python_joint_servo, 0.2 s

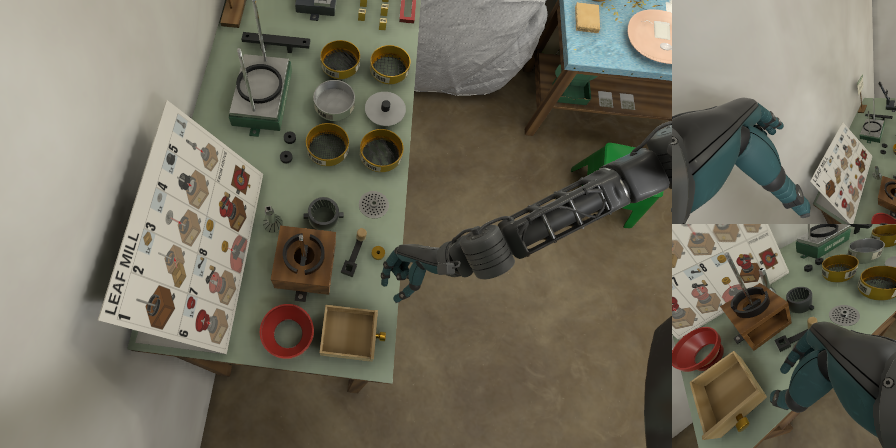R joints -36 42 -14 123 -5 -45 117, 350 -255 79, 35 57 -75, 59 -75 -30, 16, tips 15 25 124, 15 68 126, 6 44 74, -10 40 66. L joints 91 13 -35 63 70 -87 7, 650 40 703, 3 -33 -94, -77 60 -23, 96, tips 15 12 123, 21 -106 124, 4 -106 125, -13 -107 122. Torso joints 605. Camera 439 7 1022, 4 -38 -92, -99 -12 1
right.servo_j([-0.620, 0.726, -0.241, 2.153, -0.084, -0.782, 2.042])
right.gripper.move(0.016)
right.move_thumb(0.015, 0.025, 0.124)
right.move_index(0.015, 0.068, 0.126)
right.move_middle(0.006, 0.044, 0.074)
right.move_ring(-0.010, 0.040, 0.066)
left.servo_j([1.587, 0.222, -0.603, 1.103, 1.225, -1.522, 0.118])
left.gripper.move(0.096)
left.move_thumb(0.015, 0.012, 0.123)
left.move_index(0.021, -0.106, 0.124)
left.move_middle(0.004, -0.106, 0.125)
left.move_ring(-0.013, -0.107, 0.122)
torso.move(0.605)

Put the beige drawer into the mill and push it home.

right.servo_j([-0.624, 0.584, -0.256, 2.193, -0.165, -0.927, 2.093])
right.move_middle(0.006, 0.044, 0.075)
